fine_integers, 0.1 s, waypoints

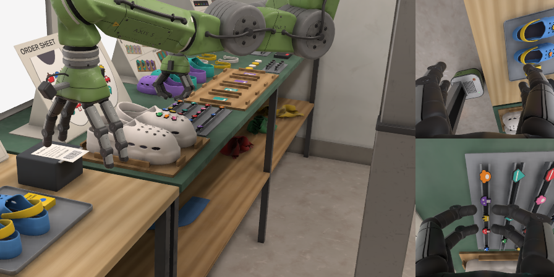R 604 -311 32, 1 14 -99, -100 1 0, 22, tips 19 -19 131, 18 19 131, -18 18 130, -18 -19 131. L 414 593 227, 0 0 -100, 97 -26 0, 126, tips 18 74 147, 18 -74 147, -18 -74 147, -18 74 147. Base. Camera -87 1448 626, 28 -89 -36, -95 -32 4
60445,-31112,3192,-21327,21567,1491,2154,1883,-1890,13061,1842,1864,13064,-1842,1808,13037,-1842,-1881,13066,41392,59342,22743,24925,19066,-47,12610,1842,7400,14657,1842,-7408,14654,-1842,-7408,14654,-1842,7408,14653,0,0,0

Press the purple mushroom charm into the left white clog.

60295,-31081,1233,-21328,21573,1509,2097,1883,-1739,13062,1842,1718,13060,-1842,1670,13043,-1842,-1736,13063,41409,59380,22704,24981,18994,-50,12610,1842,7401,14657,1842,-7408,14653,-1842,-7408,14653,-1842,7409,14653,-9,-8,-1
